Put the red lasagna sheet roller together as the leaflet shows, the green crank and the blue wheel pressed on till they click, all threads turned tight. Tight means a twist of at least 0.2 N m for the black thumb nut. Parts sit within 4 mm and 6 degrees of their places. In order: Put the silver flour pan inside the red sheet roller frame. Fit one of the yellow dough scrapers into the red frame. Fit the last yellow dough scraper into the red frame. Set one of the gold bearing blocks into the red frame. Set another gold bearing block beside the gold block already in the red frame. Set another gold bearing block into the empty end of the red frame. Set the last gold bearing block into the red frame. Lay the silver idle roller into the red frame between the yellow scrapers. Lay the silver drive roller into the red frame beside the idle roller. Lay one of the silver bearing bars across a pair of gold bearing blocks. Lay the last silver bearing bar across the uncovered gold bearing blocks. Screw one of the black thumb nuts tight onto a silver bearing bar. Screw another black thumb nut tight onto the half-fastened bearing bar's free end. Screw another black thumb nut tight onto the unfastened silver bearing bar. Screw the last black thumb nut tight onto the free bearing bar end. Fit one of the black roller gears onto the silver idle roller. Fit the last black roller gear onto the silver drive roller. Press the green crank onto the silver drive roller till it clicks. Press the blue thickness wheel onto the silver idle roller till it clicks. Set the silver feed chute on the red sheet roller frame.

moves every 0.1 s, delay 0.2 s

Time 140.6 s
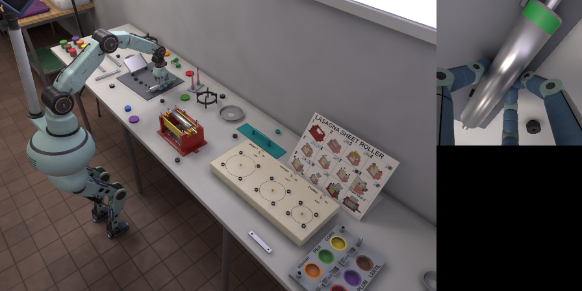C544 R410805707500600500571500429020t500469647i501508644m489509642e356702653

R505450483501516501500i487483488
R509456471501519501500
R512466460501520500500
R514474454501520500500
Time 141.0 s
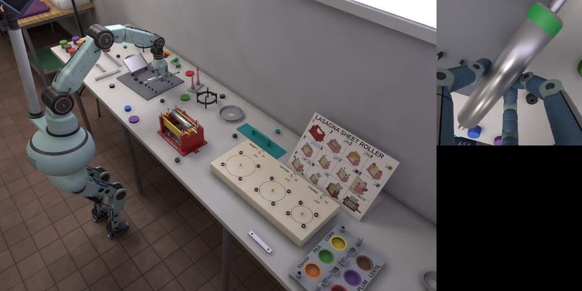C544 R411787703499600501560501420020t500469647i500508644m489508642e353693647

R515481451501519501500
R516486449501519501500
R516489449501519500500
R516491448501520500500
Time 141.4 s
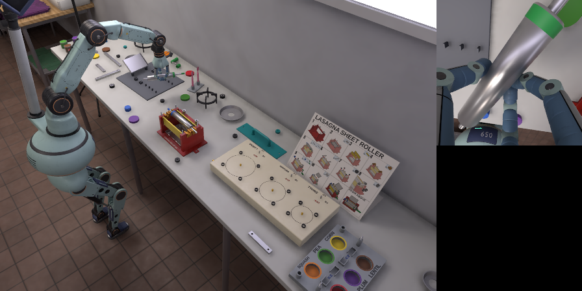C544 R417775684500600503534503406020t500469647i500508644m489508642e351683635

R516491447501519500500
R516491448501519500500
R516492448501519500500
R515492448501519499500
